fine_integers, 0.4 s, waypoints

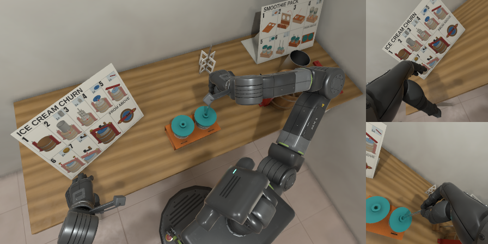R 395 -233 311, 5 -6 -100, 95 -31 6, 0, tips 16 38 124, 21 49 125, 4 53 126, -13 47 121, -28 49 109. L 379 283 195, 0 0 -100, -99 17 0, 96, tips 15 12 123, 21 -104 125, 4 -106 125, -13 -107 121, -28 -104 102. Base. Camera 170 149 949, 29 -32 -90, -62 -78 8
39484,-23300,31121,24878,17919,49,0,1561,3783,12432,2142,4924,12533,423,5296,12638,-1271,4694,12122,-2768,4926,10933,37881,28265,19540,-20262,23983,-21,9600,1492,1211,12297,2122,-10418,12476,422,-10646,12537,-1266,-10697,12119,-2772,-10420,10229,0,0,0

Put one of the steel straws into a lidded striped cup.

39496,-23344,29064,24812,17890,15,0,1524,4261,12309,2113,4754,12492,399,4897,12469,-1271,4689,12123,-2775,4920,10933,37884,28256,19540,-20258,23978,-9,9600,1549,1227,12344,2123,-10572,12456,416,-10630,12490,-1261,-10681,12123,-2768,-10420,10250,-4,-7,-1
